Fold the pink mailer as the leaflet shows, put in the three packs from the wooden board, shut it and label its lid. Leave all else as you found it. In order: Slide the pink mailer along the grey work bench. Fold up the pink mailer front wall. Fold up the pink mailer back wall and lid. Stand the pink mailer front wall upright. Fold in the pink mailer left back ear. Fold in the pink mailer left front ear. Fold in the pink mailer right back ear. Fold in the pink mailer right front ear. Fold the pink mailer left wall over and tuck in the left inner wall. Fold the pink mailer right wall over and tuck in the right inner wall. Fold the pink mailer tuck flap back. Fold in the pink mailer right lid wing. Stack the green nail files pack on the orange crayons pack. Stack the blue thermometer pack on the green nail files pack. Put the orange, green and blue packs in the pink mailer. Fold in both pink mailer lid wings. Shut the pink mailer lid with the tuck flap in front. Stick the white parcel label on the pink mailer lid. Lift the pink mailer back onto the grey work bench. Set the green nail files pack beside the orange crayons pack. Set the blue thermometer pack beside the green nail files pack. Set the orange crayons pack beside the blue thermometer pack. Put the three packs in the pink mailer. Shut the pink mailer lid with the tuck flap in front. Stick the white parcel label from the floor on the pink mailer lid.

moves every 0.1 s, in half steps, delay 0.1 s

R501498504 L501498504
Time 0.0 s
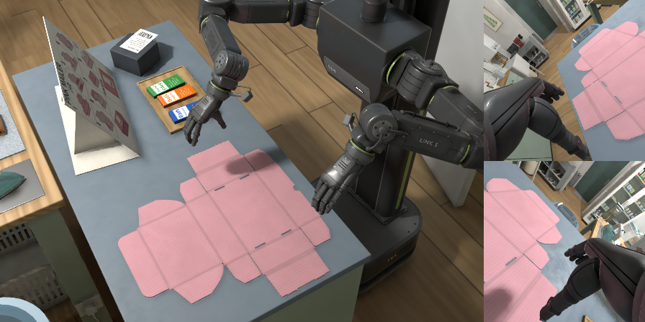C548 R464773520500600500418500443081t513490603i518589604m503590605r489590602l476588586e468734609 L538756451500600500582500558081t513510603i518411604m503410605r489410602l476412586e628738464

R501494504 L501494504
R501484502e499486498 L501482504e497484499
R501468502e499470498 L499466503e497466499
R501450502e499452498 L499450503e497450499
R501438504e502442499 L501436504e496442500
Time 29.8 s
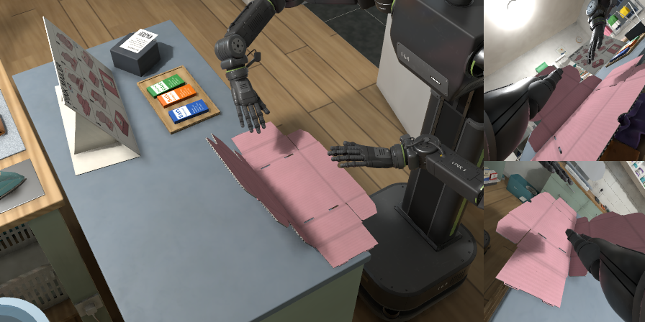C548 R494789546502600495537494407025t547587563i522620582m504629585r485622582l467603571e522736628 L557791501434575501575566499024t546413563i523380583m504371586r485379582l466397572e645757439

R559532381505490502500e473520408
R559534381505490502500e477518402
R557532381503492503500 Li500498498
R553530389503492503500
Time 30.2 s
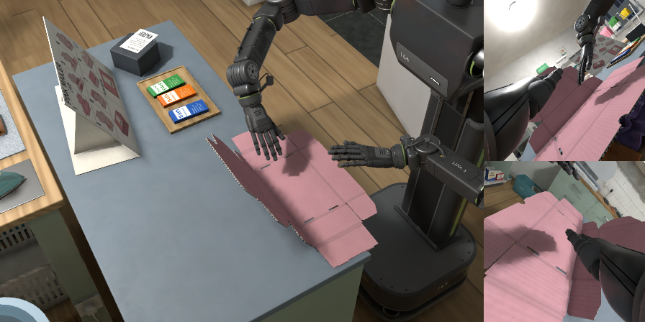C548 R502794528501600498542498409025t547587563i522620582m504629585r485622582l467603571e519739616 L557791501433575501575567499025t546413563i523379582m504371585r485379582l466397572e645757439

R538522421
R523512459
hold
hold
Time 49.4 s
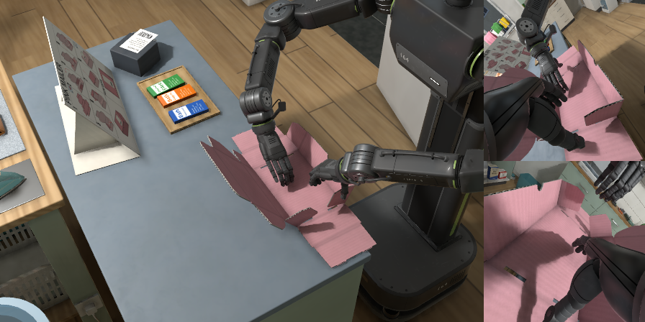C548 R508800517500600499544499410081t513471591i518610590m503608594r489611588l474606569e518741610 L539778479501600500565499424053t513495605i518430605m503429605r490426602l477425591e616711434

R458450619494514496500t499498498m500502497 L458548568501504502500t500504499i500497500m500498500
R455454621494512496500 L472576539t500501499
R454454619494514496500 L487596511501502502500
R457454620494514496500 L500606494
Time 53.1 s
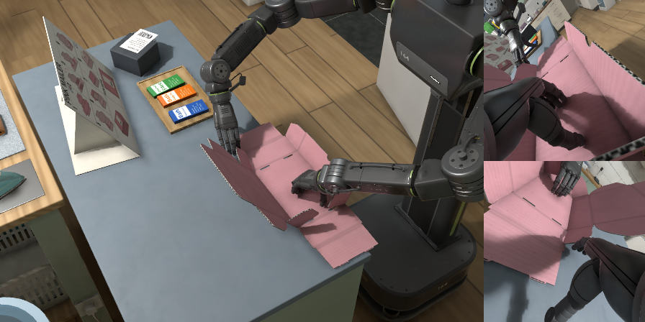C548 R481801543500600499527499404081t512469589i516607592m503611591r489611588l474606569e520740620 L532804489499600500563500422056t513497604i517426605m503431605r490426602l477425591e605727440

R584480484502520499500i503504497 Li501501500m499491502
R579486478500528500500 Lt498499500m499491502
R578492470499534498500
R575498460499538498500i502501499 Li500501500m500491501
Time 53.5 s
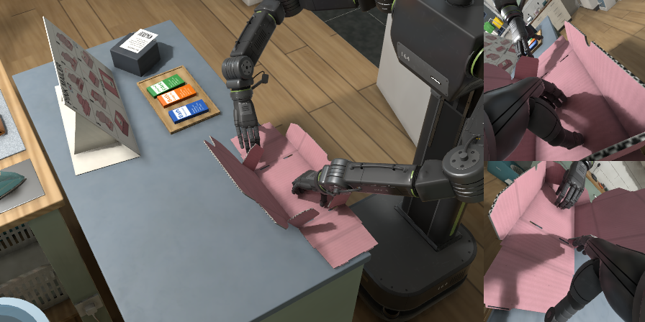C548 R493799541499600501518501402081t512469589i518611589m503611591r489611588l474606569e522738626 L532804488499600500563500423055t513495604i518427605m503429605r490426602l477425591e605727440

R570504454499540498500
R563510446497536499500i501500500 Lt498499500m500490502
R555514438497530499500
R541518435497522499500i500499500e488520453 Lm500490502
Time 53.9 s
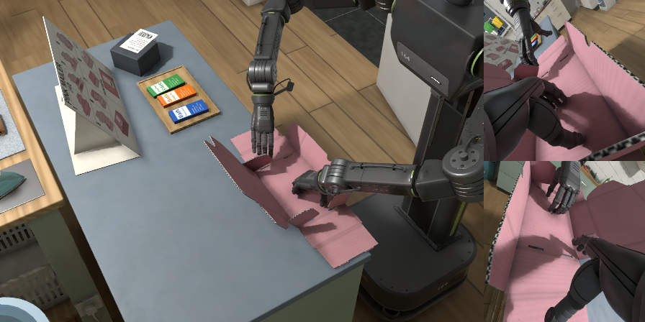C548 R506800533499600500493500400081t512469589i519611589m503611591r489611588l474606569e522739625 L532804488499600500563500423055t513495604i518426605m503428605r490426602l477425591e605727440

R527520438499514498500 Li500502501m500489502
R515516449i499500500
Ri499500501
Lt497499500m500489501
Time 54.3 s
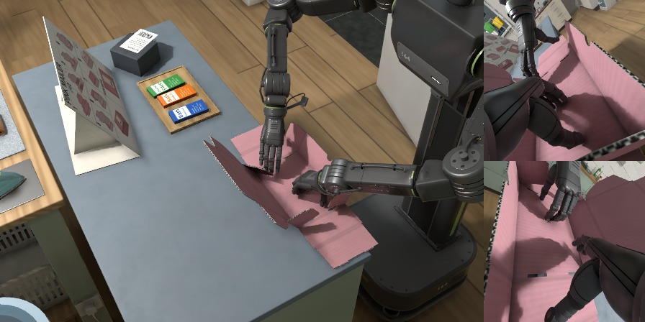C548 R510802524500600500485500401081t512469589i519611589m503610591r489610588l474606569e520741619 L532804488499600500563501423055t513495604i518427606m503428605r490426602l477425591e605727440

Ri499499501 Li499502500
Lm500489501
hold
Rr501501499
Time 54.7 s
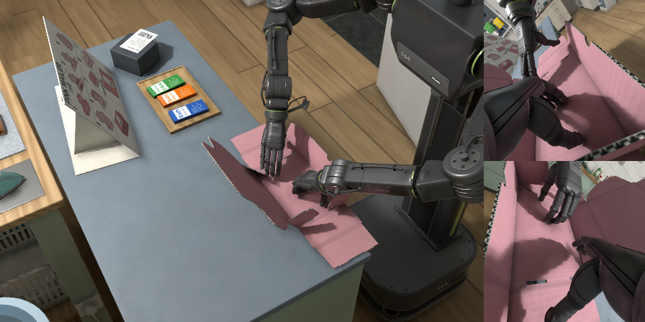C548 R511803522500600500485500401081t512469589i518610590m503610591r490611587l474606569e520741617 L532804488499600500563501423056t513495604i518427606m503425605r490426602l477425591e605727440

Li500501499
Lm500492501
R498502501
Li500499500
Rr499501500 Lt497498500
Lm500493501
Lt496498500
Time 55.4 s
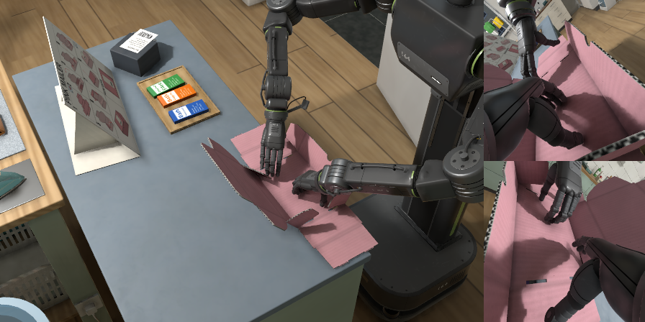C548 R511803522500600500485500401081t512469589i518610590m503610591r490612587l474606569e520742617 L532804488499600500564501423056t513495604i518427605m503425605r490426602l477425591e605727440

Lm499494502
hold
R500502504r499499501
R504512526500498500500 Lm500495502
R505522552500494500500
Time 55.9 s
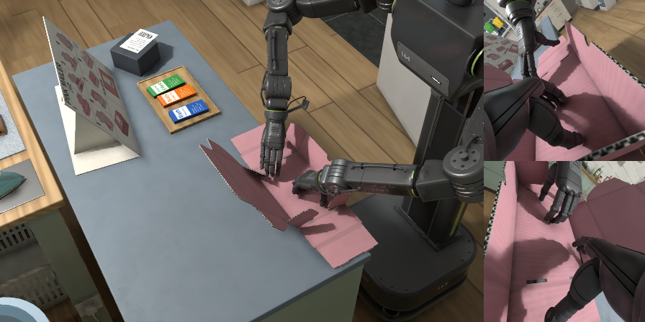C548 R511803523500600500485500401081t512469589i518610590m503610591r489612588l474606569e520741618 L532804488499600500563501423056t513495604i518427605m503425605r490426602l477425591e605727440

R498522572500486500500
R486514579500480500500
R472502582500474500500 Lm500495502
R464494585500474500500
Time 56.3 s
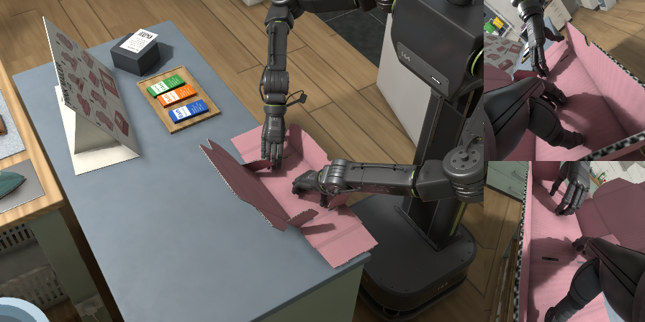C548 R510806534500600500493500400081t512469589i517610590m503610591r489611588l474606569e523739628 L532804488499600500564501423056t513495604i518427605m503426605r490426602l477425591e605727440

R463488594502478499500 Lt496497500m500496502
R470484604
R490486618502502499500
R516490623500518500500
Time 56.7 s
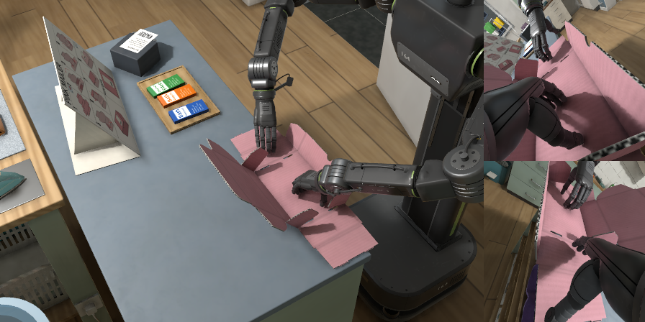C548 R505804551500600500505500400081t512469589i517610590m503610591r489611588l474606569e529734640 L532804488499600500564501423056t513495604i518427605m503426605r490426602l477425591e605727440

R546496609500532500500 Lt496496500
R571502584502542499500
R589506558501546497500
R596506538501544497500 Lm500496502
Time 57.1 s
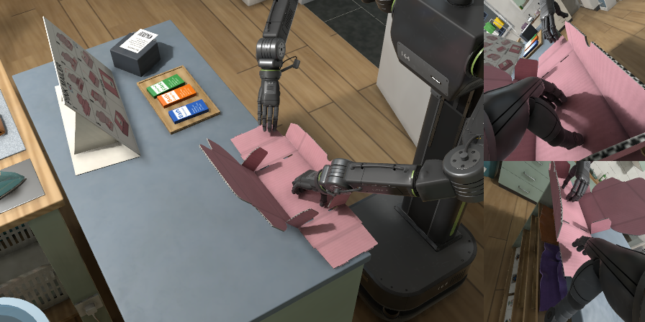C548 R512803569499600500486500401081t512469589i517610590m503610591r489611588l474606569e540728655 L532804489499600500564501423056t513496605i518427605m503426605r490426602l477425591e605727440

R593506507499536498500 Lt496495500
R579502476499526498500
R541498452497512499500 Lm500497501
R502492439498502501500
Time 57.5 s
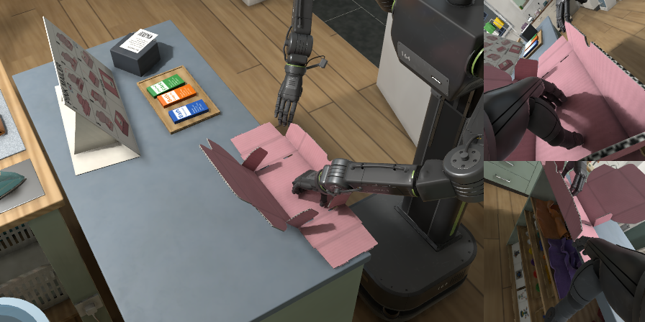C548 R526804571500600500467500406081t512469589i517610590m503610591r489611588l474606569e544727658 L532804488499600500564501423056t512495605i518427605m503426605r490426602l477425591e605727440

R467488438500494500500e457524457
R451486435500490500500e451514452
R451486429502484499500m503503498r501500499e449516445 Lt497494500e493502505
R459490422502478499500m506504498 Lm501496502
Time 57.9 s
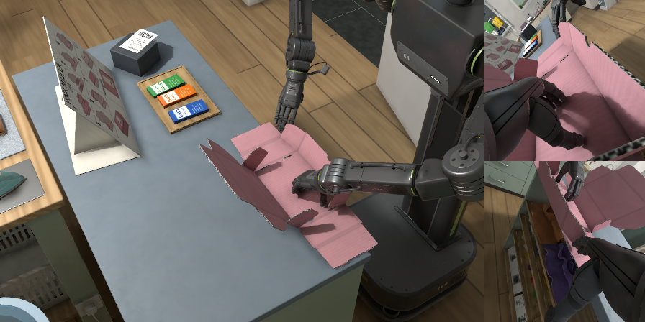C548 R522802560500600499468499405081t512469589i517610590m499608592r488611588l474606569e535731650 L532804489499600500564500423056t512496605i518428605m503427605r490426602l477425591e605727440

R472494417501472502500 Lt497493500
R484500416501466502500m504503499 L504518499
R499506421501460502500
R507512431500456500500m500499500 Lm500498502
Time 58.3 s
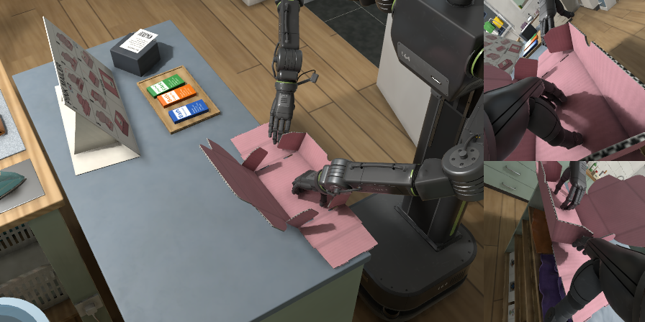C548 R518802548500600500481500402081t512469589i517609590m505612590r489611587l474606569e529734641 L532804488499600500564500423056t512495605i518427605m503426605r490426602l477425591e604726440

R510516443498452501500i501501499m498498501
R510518453498452501500
R512516465498452501500 Lm500499502
R516514475500454500500i501502499
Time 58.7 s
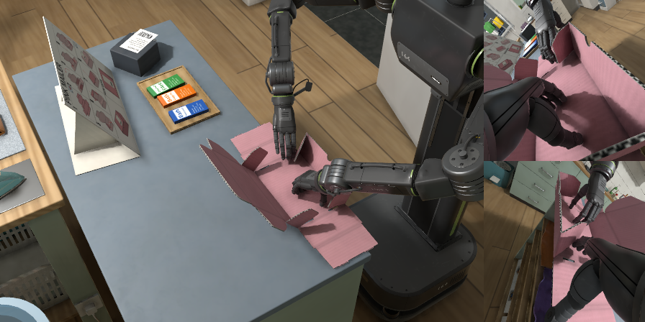C548 R519805537500600500512500401081t512469589i517609590m504611591r489611587l474606569e522737628 L532804488499600500564501423056t512495605i518427605m503426605r490426602l477425591e604726440

R513510484500466500500
Ri501501499
Lt497493499
R500500500i502500499 Lm500499502
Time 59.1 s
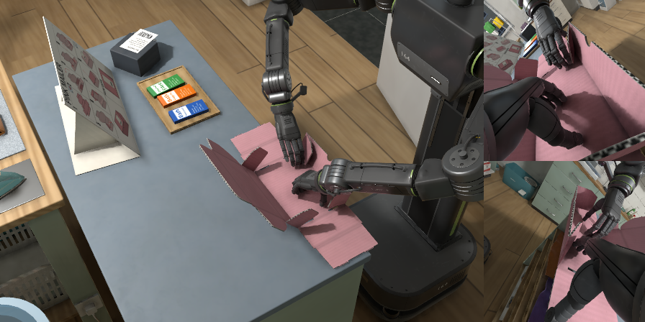C548 R521806534500600500529500404081t512469589i517610589m504611591r489611587l474606569e521738625 L532804488499600500564501423056t512495605i518427605m503426605r490426602l477425591e604726440

Lm500500502
Lt498495500
Ri501501500
Lt499496500
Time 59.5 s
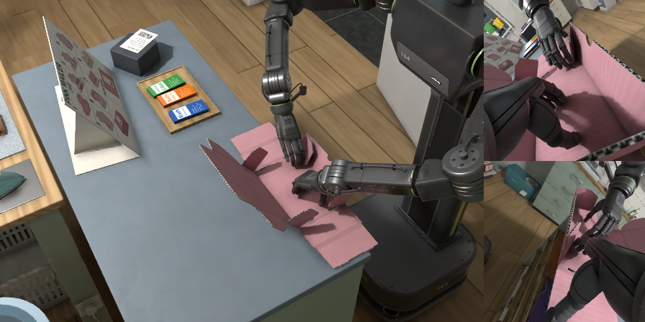C548 R521806534500600500530500404081t512469589i518610589m504611591r489611587l474606569e521738625 L532804488499600500563501423054t511493604i518427605m503426605r490426602l477425591e605726440

R492498514500504500500
R480496536500508500500i500500501 Lt500496501m500500502
R466490556500510500500e516480545 Lt500497501
R455484567500510500500i500499501e518472553
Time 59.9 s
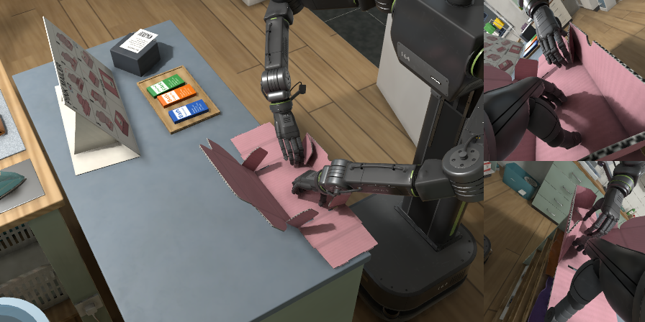C548 R519806538500600500527500404081t512469589i518612589m504611591r489611587l474606569e523737629 L532804488499600500563501423054t511493604i518427605m504426605r490426602l477425591e604726440

R452464559500508500500i500498501e519472548
R454436546i500499500e516468541
R461424522495504493500 Lt501497500
R476432492486504482500 Lt501498500
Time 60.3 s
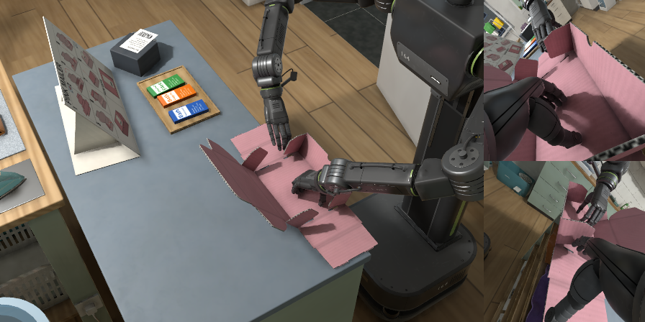C548 R511798547500600499523499403081t512469589i518610590m504611591r489611587l474606569e526731637 L532804489499600500563501423054t511493605i518427605m504427606r490426602l477425591e604726440

R490450468479506469500
R497464454474508465500
R499472449473508463500 Lt502498500
R503476447470508462500 Lm500499501
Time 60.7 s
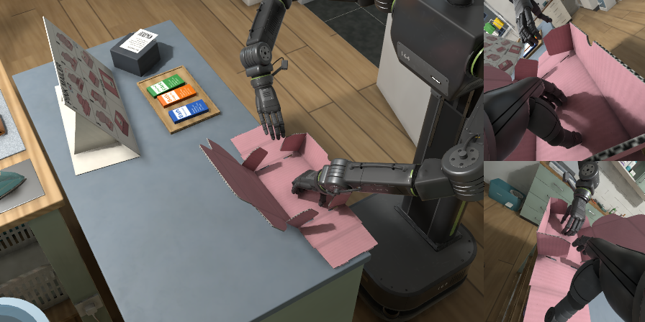C548 R510790542516598487518484403081t512469589i518610590m504611591r489611587l474606569e525733635 L532804489499600500563501422054t512494604i518427605m504427605r490426602l477425591e604726440

R504478449470510462500 Lt502499500
R504480449470510462500 Lm499499501
R504480449470510462500
R504480449470508462500
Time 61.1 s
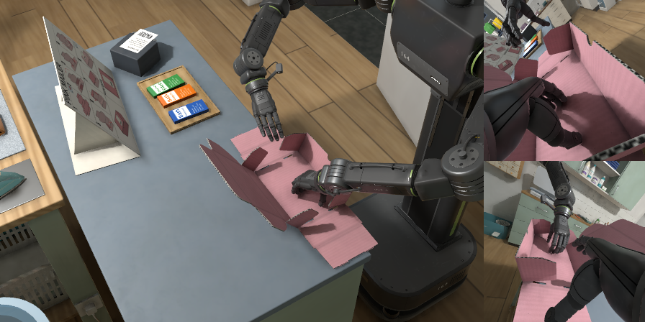C548 R511785533536588469507465407081t512469589i518610590m504611591r489611587l474606569e524740630 L532804489499600500563501422054t512494604i518427605m504427605r490426602l477425591e604726440

R504484455475508469500 Lt503499501
hold
R502496489
hold
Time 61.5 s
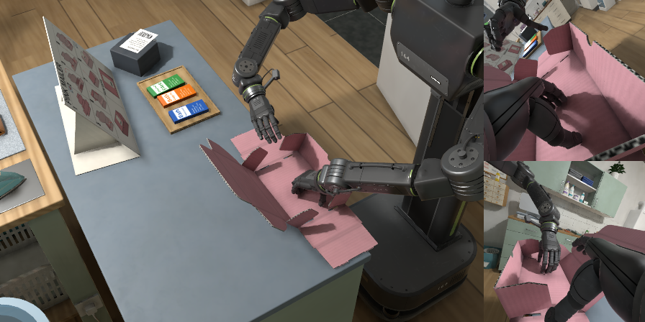C548 R511782527547577457497453412081t512469589i518610590m504611591r489611587l474606569e525744627 L532804489499600500563500422054t512494604i518427605m504427605r490426602l477425591e604726440

Lt503500500
R501500497
Lt504500500
hold
R503500497 Lt504500501
hold
R503500497
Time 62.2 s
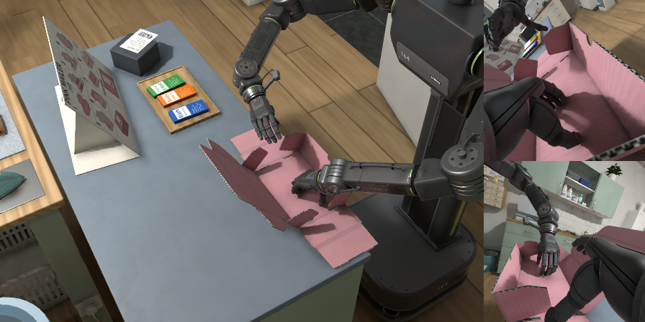C548 R512782526548576457497452412081t512469589i518610590m504611591r489611587l474606569e525744627 L532804489499600500563500422054t512494605i518427605m503427605r490426602l477425591e604726440

hold
Lt505501500
Lm499498502
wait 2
Rt511508506i501502499m500502500
Rt534530511i505507495m500507500r499503499l499500500 Lt505501500
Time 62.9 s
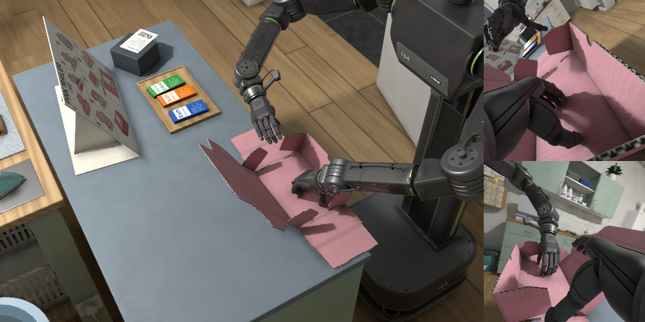C548 R512782526548576457497452412081t513469589i518610590m504611591r489611587l474606569e525745627 L532804489499600500563500422054t512494605i518427605m504427605r490426602l477425591e604726440

Rt550562503i508509493m501515496r496508497l495500500
Rt538586483i508509491m501517492r493509495l489499500
Rt513576474i506506493m501510494r493507495l487499499 Lt506501500
Rt497543482r495505494
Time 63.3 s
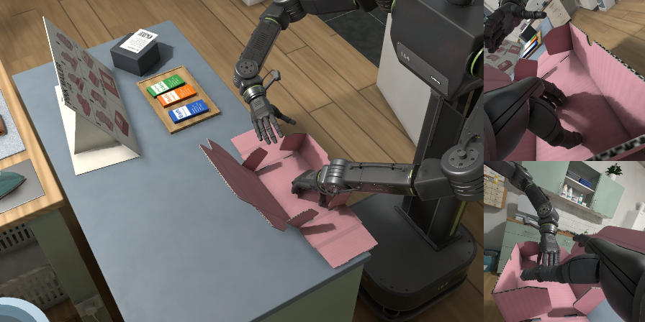C548 R512782526548576457497452412071t568541588i526620581m504628585r484620583l466605570e525745627 L532804489499600500563501422054t512494604i518427605m504427605r490426602l477425591e604726440

Rt492517493m500502498l494500498 Lm499497501
Rt494507497m500502499r499502498 Lt506502501m498497502
Rt496505497m500502499
R499502496501500497500t498504497
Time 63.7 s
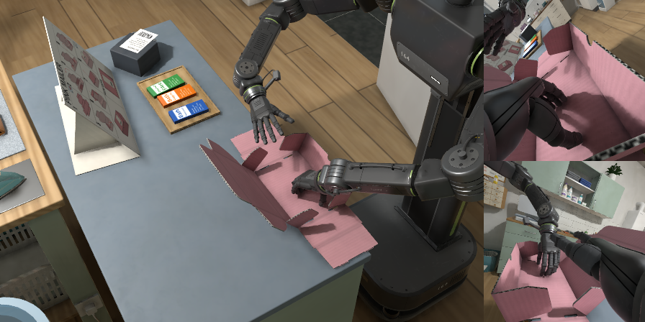C548 R512782526548576457497452412044t559571575i529622578m505632582r480624578l459603570e525745627 L532804489499600500563501422054t512494604i518427605m503427605r490426602l477425591e604726440

R488512479504498483500e495522465
R477524462507498469500e492542435 Lt506502500
R473538453508498465500e495554416 Lm499496501
R479546457509498469500e503556419
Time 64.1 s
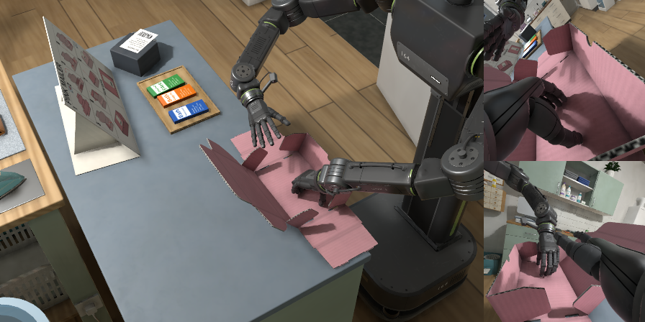C548 R510784524554573458494454411041t558574572i529622578m505632582r480624579l458603570e524748623 L532804489499600500563500422054t512494605i518427605m503428605r490426602l477425591e604726440

R490546469505500481500e509548441
R501542485
R514536497500500504500
R524530506497500514500
